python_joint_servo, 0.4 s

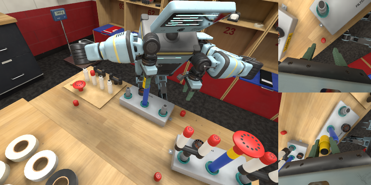R joints 142 46 -79 123 -65 103 -15, 391 -183 275, 1 0 -100, -99 -11 -1, 32. L joints 129 24 -80 116 100 -99 -4, 411 59 197, 0 0 -100, -99 11 0, 57. Torso joints 302. Base. Camera 890 -320 705, -70 15 -70, 14 99 7
right.servo_j([2.485, 0.807, -1.374, 2.151, -1.143, 1.793, -0.262])
right.gripper.move(0.032)
left.servo_j([2.260, 0.426, -1.396, 2.019, 1.745, -1.725, -0.066])
left.gripper.move(0.057)
torso.move(0.302)
base.move(0.000, 0.000, 0.000)

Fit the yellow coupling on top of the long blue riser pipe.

right.servo_j([2.511, 0.782, -1.352, 2.167, -1.087, 1.801, -0.201])
right.gripper.move(0.026)
